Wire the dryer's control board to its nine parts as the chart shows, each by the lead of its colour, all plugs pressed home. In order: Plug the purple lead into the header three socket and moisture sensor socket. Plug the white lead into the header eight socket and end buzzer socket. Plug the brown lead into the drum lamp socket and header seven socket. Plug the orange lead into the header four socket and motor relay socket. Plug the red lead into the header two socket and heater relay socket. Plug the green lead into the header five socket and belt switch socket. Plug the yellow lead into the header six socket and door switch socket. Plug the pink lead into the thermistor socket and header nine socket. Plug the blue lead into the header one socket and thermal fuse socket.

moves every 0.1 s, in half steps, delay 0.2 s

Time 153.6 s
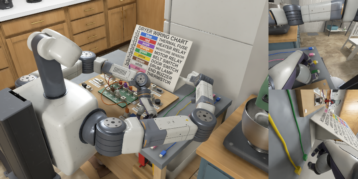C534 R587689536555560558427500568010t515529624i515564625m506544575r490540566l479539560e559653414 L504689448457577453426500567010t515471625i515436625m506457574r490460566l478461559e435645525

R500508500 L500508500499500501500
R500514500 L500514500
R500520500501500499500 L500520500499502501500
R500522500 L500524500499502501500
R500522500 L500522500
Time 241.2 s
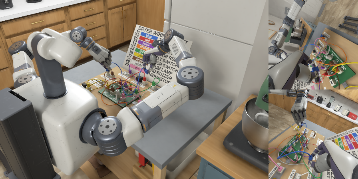C534 R512654521480596480432501574003t516534624i516560625m507545563r490543556l478542551e548619434 L460654528536587533430502571004t516466624i515439625m507455563r490457556l478459551e350634528

R411500557479500525500e414536590 L432500600524502478500
R416502553479500522500 L435502598522500480500
R427502548484500518500 L441502587519500482500
R445500534488500514500 L456500565515500487500
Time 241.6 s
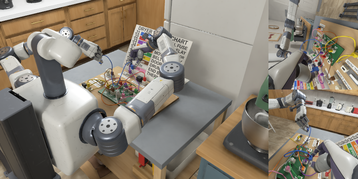C534 R494654531465587467432500573003t516534624i516560625m507545563r490543556l478542551e533623451 L447654548548575545431501572004t516466624i515439625m507456565r490458558l478459553e336637519

R465500521492500510500 L471500543512500492500
R484500509 L488500519
hold
L501500499500500500500
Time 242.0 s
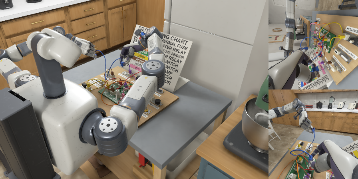C534 R482654538456580459432500573003t516534624i516560625m507545563r490543556l478542551e517627462 L438654562555566552431500573004t516466624i515439625m507456565r490458558l478460553e330637514

hold
hold
L500500500
B501506503
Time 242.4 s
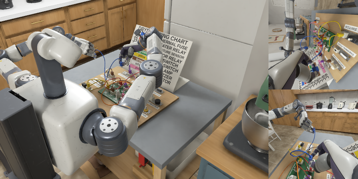C534 R481654539456580459432500573003t516534624i516560625m507545563r490543556l478542551e515627462 L437654563555565553431500573004t516466624i515439625m507456565r490458558l478460553e330637513

B503517509
R497500503 B504526513
B504524512
hold
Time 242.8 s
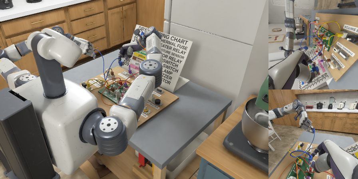C534 R479653540456580459431499573003t516534624i516560625m507545563r490543556l478542551e513627465 L435653564554565553430499572004t516466624i515439625m507456565r490458558l478460553e327637514

hold
hold
hold
hold
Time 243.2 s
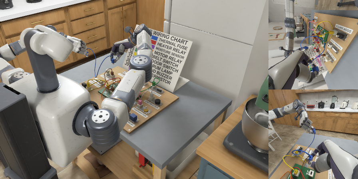C534 R469654548458580457429501571003t516534624i516560625m507545563r490543556l478542551e507627472 L425654571554565554429500570004t516466624i515439625m507456565r490458558l478460553e320637517

L492504507499500498500
hold
hold
hold
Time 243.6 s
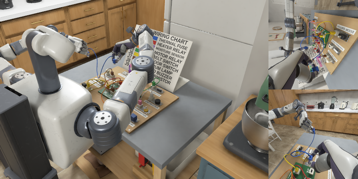C534 R470654547457580457430500571003t516534624i516560625m507545563r490543556l478542551e508627471 L426654570554565554429500570004t516466624i515439625m507456565r490458558l478460553e321637517

hold
hold
hold
R502512499 L500506500
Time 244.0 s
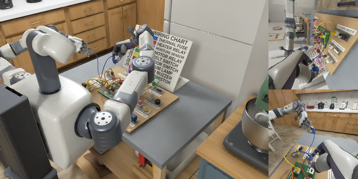C534 R471654547457580458430500571003t516534624i516560625m507545563r490543556l478542551e508627471 L427654569554565554429500570004t516466624i515439625m507456565r490458558l478460553e321637517

R499526498 L499514498
R499552498 L497522500
R497570500500498500500 L497526500
R499584498 L498524501
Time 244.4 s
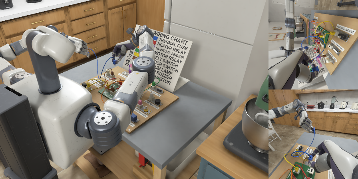C534 R471656546457580457430500571003t516534624i516560625m507545563r490543556l478542551e508628471 L426655569554565554429500570004t516466624i515439625m507456565r490458558l478460553e321638516

R499586498 L500520500
R500574500 L500512500
R500558500
R500536500e500512500
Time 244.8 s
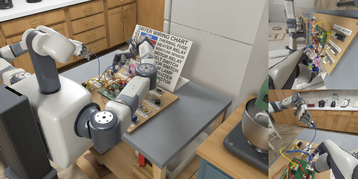C534 R470671546457580457429500570003t516534624i516560625m507545563r490543556l478542551e511637471 L426659569554565554429500570004t516466624i515439625m507456565r490458558l478460553e320638516

R499522498
hold
R500502500
hold
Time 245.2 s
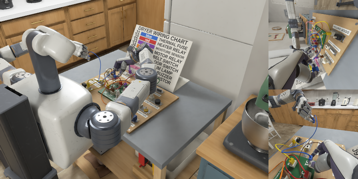C534 R470680546458580457429500570003t516534624i516560625m507545563r490543556l478542551e511641471 L426660569554565554429500570004t516466624i515439625m507456565r490458558l478460553e320638516

hold
hold
R502502499499502498500
R500506497497504497500
R502510499
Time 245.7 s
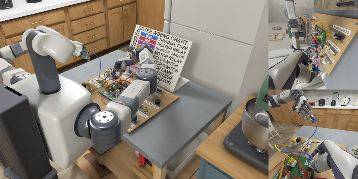C534 R470680546457580457429500570003t516534624i516560625m507545563r490543556l478542551e511641471 L426660569554565554429500570004t516466624i515439625m507456565r490458558l478460553e320638516

R500510500
R500508500
R499506498504500499500
R500502497513500491500
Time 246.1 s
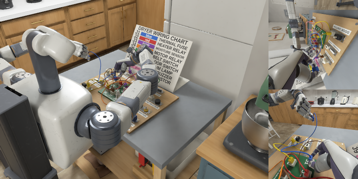C534 R471682546458580457430502572003t516534624i516560625m507545563r490543556l478542551e512641470 L426660569554565554429500570004t516466624i515439625m507456565r490458558l478460553e320638516

R499500496523498480500
R498498494529498472500
R495498494532498470500
R496498495532500470500e543460471 Lt500496499i501506498r500500501
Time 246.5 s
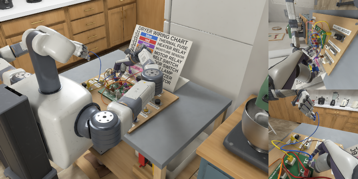C534 R471682546465587465430500571003t516534624i516560625m507545563r490543556l478542551e517640468 L426660569554565554429500570004t516466624i515439625m507456565r490458558l478460553e320638516

R496500495529500472500
R497500497521500482500
hold
hold
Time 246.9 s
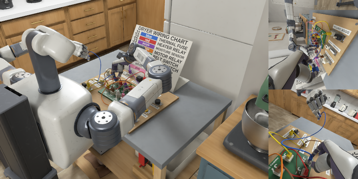C534 R470682545483597484429500571003t517534624i516560625m507545563r490543556l478542551e525633462 L426660569554565554429500570004t516466624i516439625m507456565r490458559l478460553e320638516

hold
hold
hold
hold
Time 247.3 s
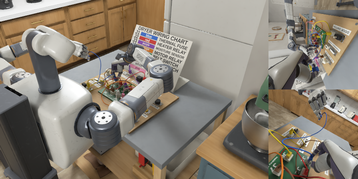C534 R470682545484598486429499571003t517535624i516560625m507545563r490543556l478542551e526632461 L426660569554565554429500570004t516467624i516439625m507456565r490458559l478460553e320638516

hold
hold
hold
R501502502497500500500
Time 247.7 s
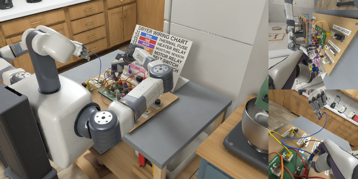C534 R470682545484598486429499571003t517534624i516560625m507545563r490543556l478542551e526632461 L426660569554565554429500570004t516467624i516439625m507456565r490458559l478460553e320638516

R501504502t501516494i502485494
R501506502498500501500t501517494i502484494
R502508499500500503500
R500508500
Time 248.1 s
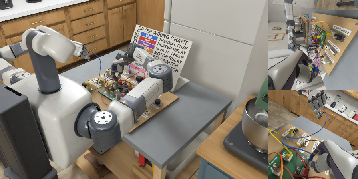C534 R470682546484598485429500571003t517534624i516559625m507545563r490543556l478542551e526632462 L426660569554565554429500570004t516467624i516439625m507456565r490458559l478460553e320638516

R498508501 L500502500
R498508501501500502500
R502510499
hold
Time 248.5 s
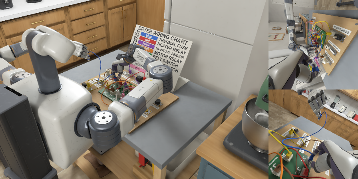C534 R470683546483597485429499571003t517534624i516559625m507545563r490543556l478542551e526633462 L426660569554565554429500570004t516467624i516439625m507456565r490458559l478460553e320638516

hold
hold
R499510498499498498500t501525489i504476489l500500501
R499510498499498496500t502530486i506471486
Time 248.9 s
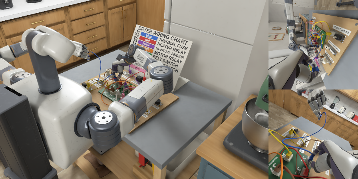C534 R470683546482597486430498571003t517534624i516559625m507545563r490543556l478542551e526633461 L426660569554565554429500570004t516467624i516439625m507456565r490458559l478460553e320638516

Rt502531486i505470485
R497510500500498497500t502530486l501500500
R500514500
R502518499503498500500e503504500
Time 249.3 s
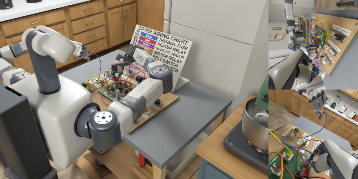C534 R470683545484598485429499570002t516535624i516559625m507545563r490543556l478542551e526633461 L426660569554565554429500570004t516467624i516439625m507456565r490458559l478460553e320638516

R502520499
R500522497501500502500
R500524497501500502500
R502526499501498502500
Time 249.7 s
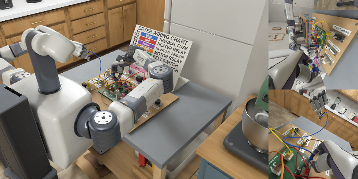C534 R470683545484598487428497570002t517535624i516559625m507545563r490543556l478542551e526633461 L426660569554565554429500570004t516467624i516439625m507456565r490458559l478460553e320638516

R500520497501494502500
R500520497498492501500
R500520497497500500500
R499520498497510500500
